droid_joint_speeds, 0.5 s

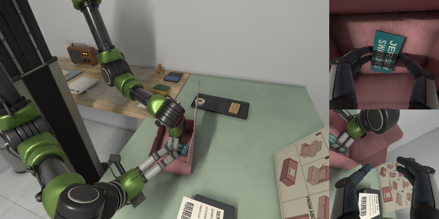R joints 30 -2 104 53 -109 -59, 501 -210 203, 58 82 -5, 35 -19 92, 55, tips 0 -37 146, 12 36 147, -12 35 147. L joints -36 18 73 -36 -110 -67, 490 -1 23, 0 0 -100, 11 99 0, 68, tips 0 43 145, 12 -42 147, -12 -42 147. Torso joints 701. Base. Camera 580 -496 588, -21 78 -59, 97 23 -4

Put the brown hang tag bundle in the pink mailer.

[0.00, 0.00, 0.00, 0.00, 0.00, 0.00, 0.56, 0.000, 0.000, 0.000, 0.000, 0.000, 0.000, 0.000, 0.000, 0.000, 0.01, 0.00, -0.01, 0.00, 0.01, 0.00, 0.46, 0.000, 0.000, 0.000, 0.000, 0.000, 0.000, 0.000, 0.000, 0.000, 0.000, 0.000, 0.000, 0.000]
